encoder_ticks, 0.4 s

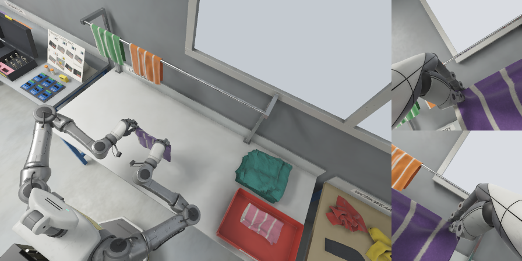R joints 55 37 -47 134 -9 -92 69, 631 -85 419, 76 11 -64, 64 1 77, 0, tips 17 41 134, 25 52 135, 3 50 134, -12 50 131. L joints 86 62 -87 138 -1 -88 109, 630 105 418, 76 -10 -64, -64 -1 -77, 0, tips 17 -41 135, 26 -52 135, 9 -54 135, -11 -51 132. Torso joints 731. Base. Camera 174 -432 1461, 50 19 -84, 50 -86 11
2669,2474,1509,3573,1944,998,2831,0,17,41,134,25,52,135,3,50,134,-12,50,131,3024,2755,1053,3618,2036,1046,3289,0,17,-41,135,26,-52,135,9,-54,135,-11,-51,132,731,0,0,2048

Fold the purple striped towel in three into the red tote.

2667,2477,1511,3575,1945,1000,2831,0,22,82,111,18,28,122,6,41,128,-12,51,132,3025,2753,1053,3618,2037,1044,3288,0,23,-86,110,17,-28,122,5,-40,128,-11,-52,132,731,-1,-18,2048
